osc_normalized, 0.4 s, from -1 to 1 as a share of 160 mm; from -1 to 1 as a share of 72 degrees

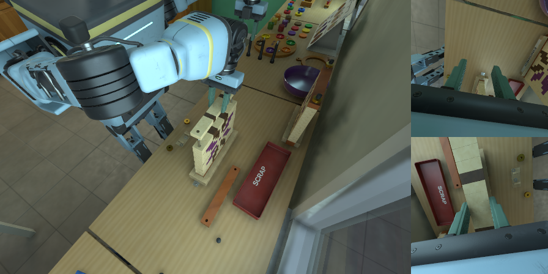R 404 7 305, -1 -19 -98, -100 0 1, 35. L 329 391 344, 0 0 -100, 100 0 0, 46. Base. Camera 600 -377 733, -31 49 -81, 86 51 -2

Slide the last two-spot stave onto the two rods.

[0.001, -0.002, -0.106, -0.003, -0.002, 0.014, 0.53, 0.000, 0.000, 0.000, 0.000, 0.000, 0.000, 0.16, 0.000, 0.000, 0.000]
